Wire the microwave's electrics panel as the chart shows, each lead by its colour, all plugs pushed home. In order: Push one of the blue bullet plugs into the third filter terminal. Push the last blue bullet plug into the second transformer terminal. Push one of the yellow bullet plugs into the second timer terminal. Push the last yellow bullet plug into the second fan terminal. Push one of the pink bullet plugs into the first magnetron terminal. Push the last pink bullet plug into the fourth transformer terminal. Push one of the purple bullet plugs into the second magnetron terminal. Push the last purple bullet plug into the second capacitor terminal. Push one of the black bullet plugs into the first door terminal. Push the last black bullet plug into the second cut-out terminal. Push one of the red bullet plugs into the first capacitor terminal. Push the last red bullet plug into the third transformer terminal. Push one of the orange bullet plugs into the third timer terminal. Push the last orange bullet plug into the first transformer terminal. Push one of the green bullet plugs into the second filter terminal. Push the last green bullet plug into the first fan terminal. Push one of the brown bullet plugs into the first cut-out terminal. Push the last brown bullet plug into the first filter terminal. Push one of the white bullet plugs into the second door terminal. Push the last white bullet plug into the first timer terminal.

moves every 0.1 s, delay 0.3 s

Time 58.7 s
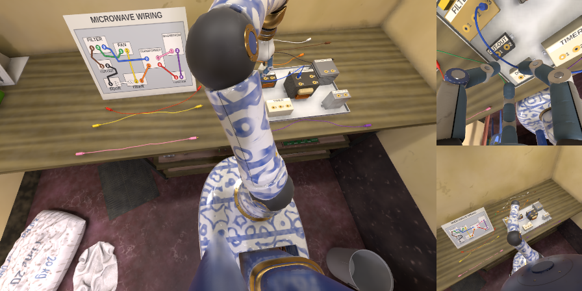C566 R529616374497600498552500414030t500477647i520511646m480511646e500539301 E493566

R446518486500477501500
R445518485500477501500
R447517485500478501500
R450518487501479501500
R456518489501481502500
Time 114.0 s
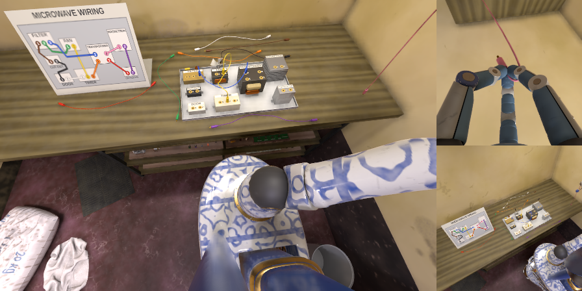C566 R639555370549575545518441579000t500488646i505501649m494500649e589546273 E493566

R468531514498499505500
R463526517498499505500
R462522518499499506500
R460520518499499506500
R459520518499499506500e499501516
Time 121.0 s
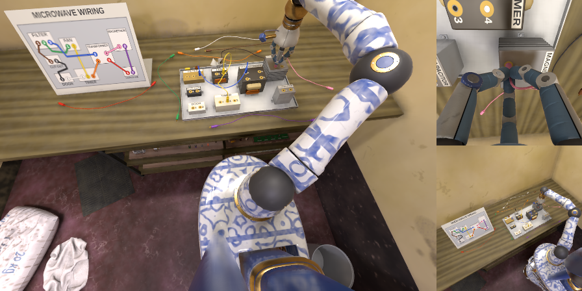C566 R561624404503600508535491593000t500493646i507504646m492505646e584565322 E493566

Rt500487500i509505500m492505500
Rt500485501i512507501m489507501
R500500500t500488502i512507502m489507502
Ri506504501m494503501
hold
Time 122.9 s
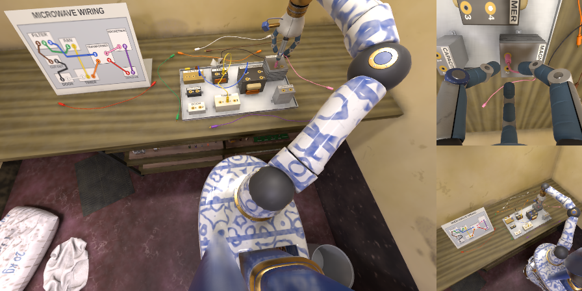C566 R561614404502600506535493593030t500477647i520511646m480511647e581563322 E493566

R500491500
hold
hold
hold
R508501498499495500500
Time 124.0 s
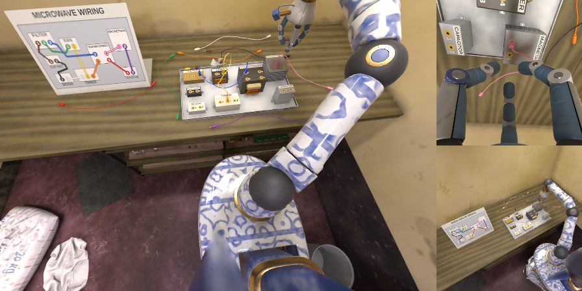C566 R568606403501600504521496598030t500477647i520511646m480511647e580562323 E493566

R549524491500467499500
R548528491500468499500
R549530491500468500500
R549531491501468499500
R548530492501468499500
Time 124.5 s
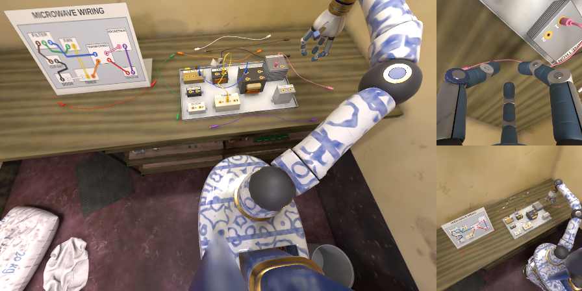C566 R592614399499600503465497594030t500477647i520511646m480511647e591569318 E493566

R545529492502470498500e512516494
R540528493502473498500
R526524495500482499500
R513520498498491501500
R504511500
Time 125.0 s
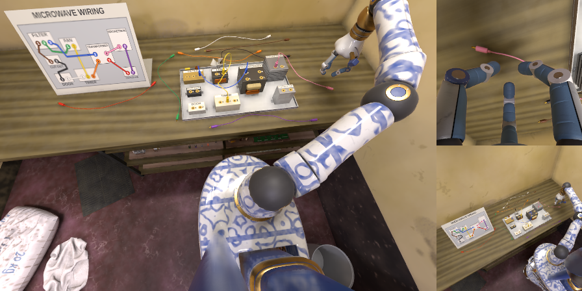C566 R617630394497600503420496560030t500477647i520511646m480511647e599580314 E493566

R501504500500499500500
hold
hold
Rt500486499i497498500m503498500
hold
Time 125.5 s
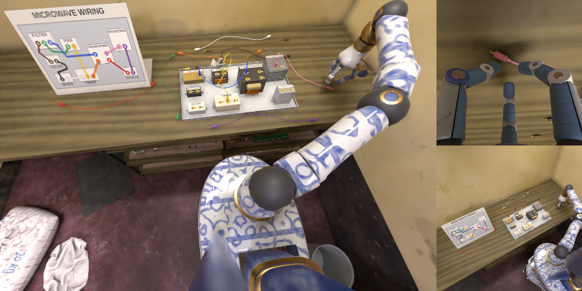C566 R625639393496600502411495544030t500477647i520511646m480511647e601586315 E493566

Rt500487500
hold
hold
Rt500499500
hold
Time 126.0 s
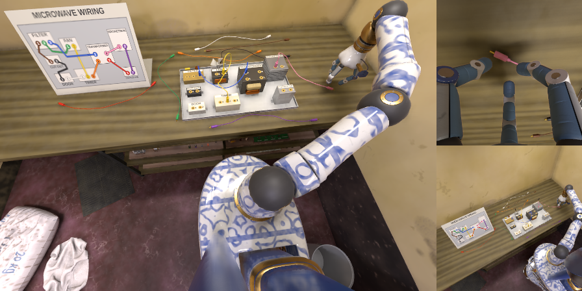C566 R625639393496600502411496544035t500463646i517510646m483510647e601586315 E493566

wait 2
R499509499e502500497
R498518499e503500495
R498522499500499500500e504502496
R499519499
R500512499
hold
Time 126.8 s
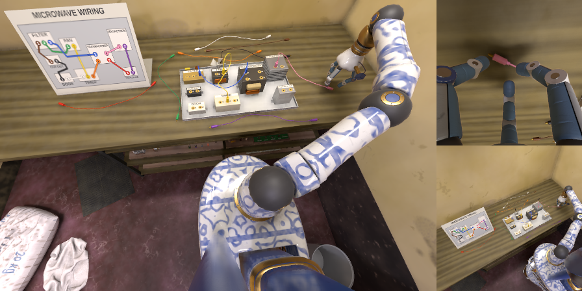C566 R624642393496600502411496544036t500461647i517510646m483509647e602586314 E493566

hold
hold
hold
Ri493496501m507496501
hold
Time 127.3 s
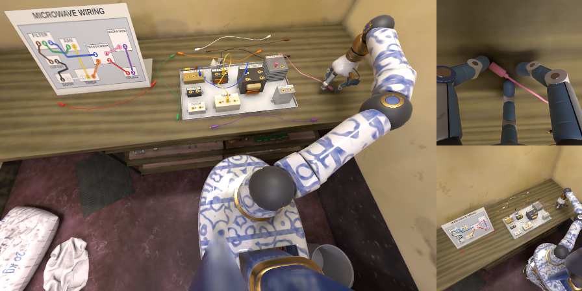C566 R624648392496600502410496544036t500461647i517510646m483509647e603587313 E493566

Rt500500499i493496500m507496500
Ri494497499m506497499
hold
hold
Rt500501501
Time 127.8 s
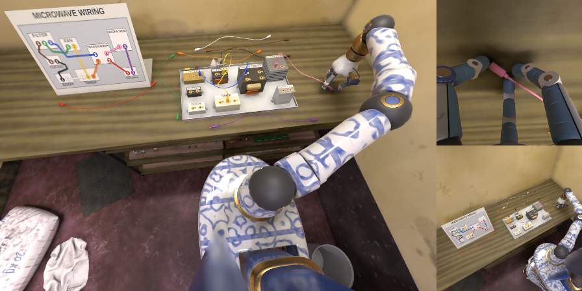C566 R624648392496600502410496544027t500461646i511506647m489506648e603587313 E493566

hold
Rt500502502
hold
hold
Rt500501499
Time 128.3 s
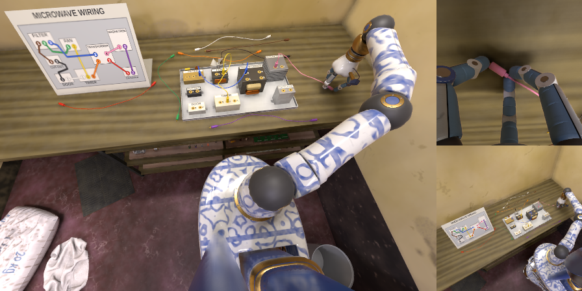C566 R624648392496600502410496544022t500461646i507504647m492504647e603587313 E493566

R499501501500500499500t500500498
R499501501498500496500t500499497
R498500501495500491500t500499497
R498499501492500484500t500499499
R496499502490500479500t500499501
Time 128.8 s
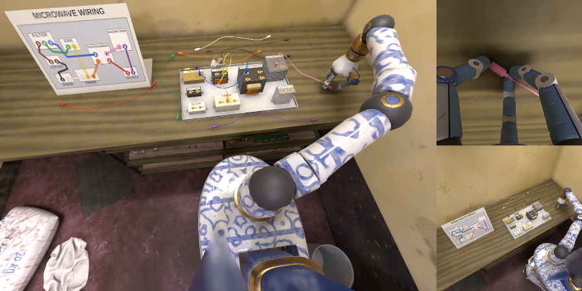C566 R624648392497600502410496544021t500461647i507505647m492505647e603587313 E493566

R496499502488501476500t500500502
R496500502487501474500
R496501502487500474500
R496501501487500475500
R497501501489500478500
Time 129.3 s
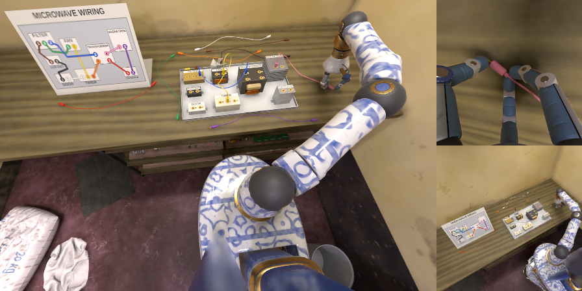C566 R624648393526596487414529542022t500460646i507504647m492504647e596582320 E493566

R497500501492500483500
R499500501495500490500
hold
hold
hold
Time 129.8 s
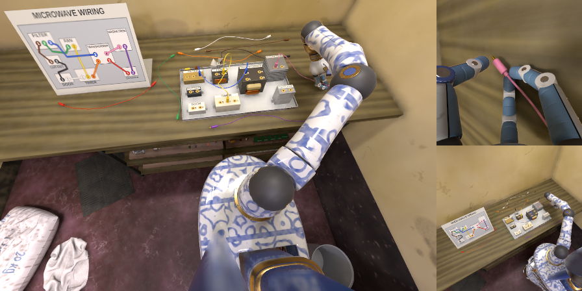C566 R623647393561573470434568532022t500461646i507504647m492504647e585583332 E493566

hold
Rt500502500i498498500m503498499
Rt500504500i496497500m505497499
Rt500504501i495497500
Rt500504500i494497499m505498499
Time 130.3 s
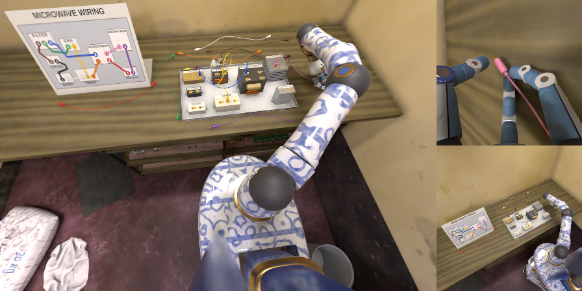C566 R623647393564570469437571531022t500461646i507504647m492504647e583584333 E493566

Rt500505500i494497499m506498499
Rt500506500m506498499
Rt500505500
Rt500505500
Rt500505500
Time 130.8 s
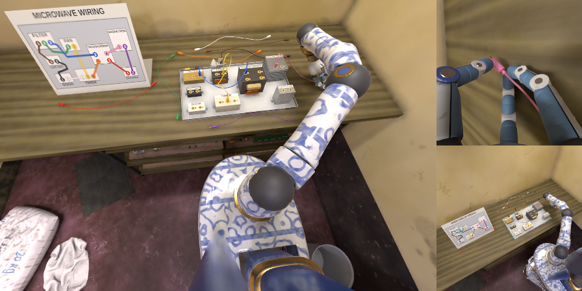C566 R623647393564570469437571531013t500468647i506502649m494502648e583584333 E493566

Rt500505500
Rt500505500
Rt500506500
Rt500506500
Rt500503499i491497496m508497496
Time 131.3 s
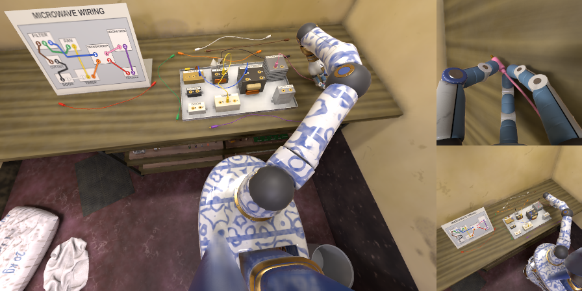C566 R623647393564570469437571531009t500475647i506501649m494501649e583584333 E493566

Rt500508496i485493491m514494491
Rt500513494i480490486m520490486
Rt500514494i478489485m522490485
hold
Ri479491485
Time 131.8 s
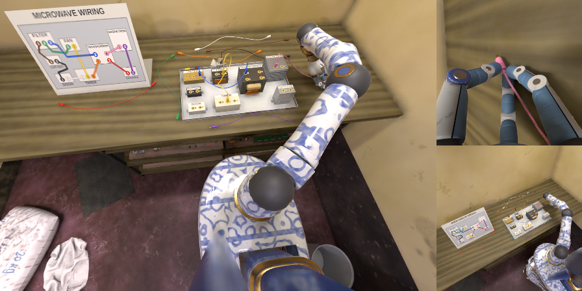C566 R623647393564570469437571531004t500480647i504500649m496500648e583584333 E493566

hold
hold
hold
R499490500503502500500
R499478500506504500500
